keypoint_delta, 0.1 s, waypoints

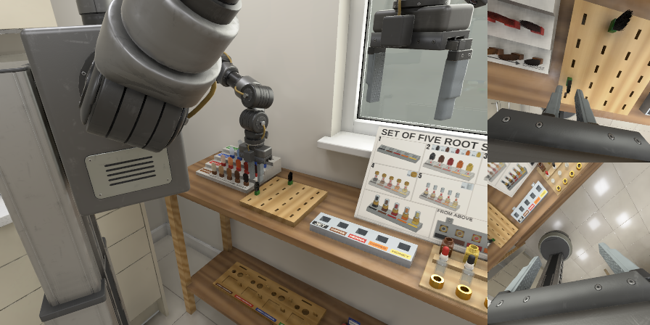R 226 113 436, 0 100 0, 38 0 -92, 110. L 16 493 964, 0 100 0, 76 0 -65, 25. Base. Camera 584, -2 41 91, 100 6 0

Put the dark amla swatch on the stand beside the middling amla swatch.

R500500500 L500540499500499501500499501 B500500500
